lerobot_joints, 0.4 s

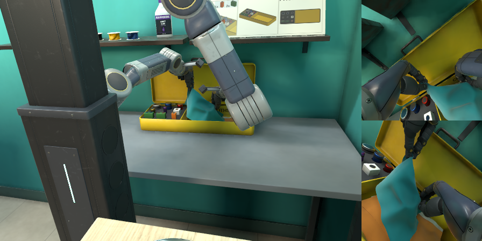R joints -95 -28 82 86 51 -27 -25, 526 -210 72, 32 16 -93, 88 33 35, 0, tips 15 45 122, 23 56 125, 6 52 123, -10 43 56, -22 42 51. L joints 90 -43 -106 80 -62 -37 28, 532 -96 164, 36 -4 -93, -93 2 -36, 0, tips 14 -38 126, 23 -50 126, 8 -51 127, -10 -43 56, -22 -42 51. Torso joints 610. Base. Camera -551 -370 480, 88 27 -39, 26 -96 -6
{"right_j1.pos": -94.6, "right_j2.pos": -28.0, "right_j3.pos": 81.6, "right_j4.pos": 86.1, "right_j5.pos": 50.9, "right_j6.pos": -27.4, "right_j7.pos": -25.3, "right_grip.pos": 0, "right_thumb_x.pos": 14.9, "right_thumb_y.pos": 44.7, "right_thumb_z.pos": 121.7, "right_index_x.pos": 23.1, "right_index_y.pos": 56.2, "right_index_z.pos": 124.9, "right_middle_x.pos": 5.7, "right_middle_y.pos": 51.9, "right_middle_z.pos": 123.1, "right_ring_x.pos": -10.5, "right_ring_y.pos": 42.9, "right_ring_z.pos": 56.2, "right_little_x.pos": -21.8, "right_little_y.pos": 42.1, "right_little_z.pos": 50.7, "left_j1.pos": 90.4, "left_j2.pos": -42.6, "left_j3.pos": -105.6, "left_j4.pos": 79.8, "left_j5.pos": -62.2, "left_j6.pos": -37.2, "left_j7.pos": 27.7, "left_grip.pos": 0, "left_thumb_x.pos": 14.5, "left_thumb_y.pos": -37.9, "left_thumb_z.pos": 125.8, "left_index_x.pos": 23.1, "left_index_y.pos": -50.1, "left_index_z.pos": 125.7, "left_middle_x.pos": 7.6, "left_middle_y.pos": -51.2, "left_middle_z.pos": 126.5, "left_ring_x.pos": -10.1, "left_ring_y.pos": -43.0, "left_ring_z.pos": 55.9, "left_little_x.pos": -21.9, "left_little_y.pos": -41.9, "left_little_z.pos": 50.8, "t1.pos": 610.2, "forward.pos": 0.0, "left.pos": 0.0, "turn_left.pos": 0.0}

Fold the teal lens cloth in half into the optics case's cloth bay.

{"right_j1.pos": -94.6, "right_j2.pos": -28.6, "right_j3.pos": 81.8, "right_j4.pos": 86.3, "right_j5.pos": 52.2, "right_j6.pos": -27.8, "right_j7.pos": -25.2, "right_grip.pos": 0, "right_thumb_x.pos": 16.5, "right_thumb_y.pos": 53.8, "right_thumb_z.pos": 118.0, "right_index_x.pos": 21.8, "right_index_y.pos": 49.8, "right_index_z.pos": 122.4, "right_middle_x.pos": 5.3, "right_middle_y.pos": 50.0, "right_middle_z.pos": 121.9, "right_ring_x.pos": -10.7, "right_ring_y.pos": 43.1, "right_ring_z.pos": 56.0, "right_little_x.pos": -21.3, "right_little_y.pos": 42.1, "right_little_z.pos": 50.6, "left_j1.pos": 90.3, "left_j2.pos": -42.7, "left_j3.pos": -105.6, "left_j4.pos": 79.9, "left_j5.pos": -62.3, "left_j6.pos": -37.5, "left_j7.pos": 27.6, "left_grip.pos": 0, "left_thumb_x.pos": 16.7, "left_thumb_y.pos": -60.3, "left_thumb_z.pos": 117.6, "left_index_x.pos": 21.1, "left_index_y.pos": -40.0, "left_index_z.pos": 122.0, "left_middle_x.pos": 5.6, "left_middle_y.pos": -40.8, "left_middle_z.pos": 121.0, "left_ring_x.pos": -10.2, "left_ring_y.pos": -43.2, "left_ring_z.pos": 55.8, "left_little_x.pos": -21.5, "left_little_y.pos": -41.9, "left_little_z.pos": 50.8, "t1.pos": 610.2, "forward.pos": 0.0, "left.pos": 0.1, "turn_left.pos": 0.0}
